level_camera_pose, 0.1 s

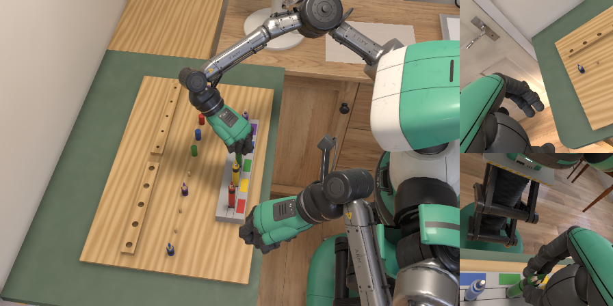R 22 1003 779, 7 100 6, 81 -2 -59, 7, tips 14 32 124, 24 54 126, 6 55 125, -10 43 56, -22 42 51. L 74 841 443, 1 100 1, 100 -1 -1, 42, tips 15 -18 124, 23 -75 125, 6 -75 125, -10 -40 66, -21 -39 59. Base. Camera 1121, 0 80 60, 100 0 0
R506751445507600506581498441007t500500500i500500500m500500500r500500500l500500500 L519710361501600501600499499042t500500500i500500500m500500500r500500500l500500500 B500500500

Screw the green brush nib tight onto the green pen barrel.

R505751445505600503542501409000t502512496i498492497m500497499r500499500l501499501 Lt500501500
